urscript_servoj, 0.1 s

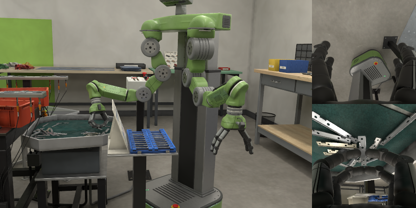R joints 40 -27 56 73 143 148 -82, 363 -312 35, 8 41 -91, -98 18 0, 6, tips 18 -12 131, 18 10 131, -18 7 129, -18 -6 129. L joints 64 -25 76 61 59 -146 141, 245 540 114, 0 0 -100, 83 -56 0, 126, tips 18 74 147, 18 -74 147, -18 -74 147, -18 74 147. Torso joints 535. Base. Camera 1234 1228 514, -63 -75 -18, -77 64 2
servoj([0.6925, -0.4772, 0.9779, 1.2818, 2.4963, 2.5866, -1.4390]) # right
rq_move(243) # right
set_thumb([0.018, -0.012, 0.131]) # right
set_index([0.018, 0.010, 0.131]) # right
set_middle([-0.018, 0.007, 0.129]) # right
set_ring([-0.018, -0.006, 0.129]) # right
servoj([1.1231, -0.4366, 1.3325, 1.0599, 1.0283, -2.5540, 2.4527]) # left
rq_move(0) # left
set_thumb([0.018, 0.074, 0.147]) # left
set_index([0.018, -0.074, 0.147]) # left
set_middle([-0.018, -0.074, 0.147]) # left
set_ring([-0.018, 0.074, 0.147]) # left
set_torso([0.535])
set_base([0.000, 0.000, 0.0000])

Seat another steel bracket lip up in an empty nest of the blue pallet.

servoj([0.6885, -0.4724, 0.9777, 1.2785, 2.4957, 2.5884, -1.4362]) # right
rq_move(255) # right
set_thumb([0.018, -0.008, 0.129]) # right
set_index([0.018, 0.006, 0.129]) # right
set_middle([-0.018, 0.005, 0.128]) # right
set_ring([-0.018, -0.004, 0.128]) # right
set_base([0.000, 0.000, -0.0001])
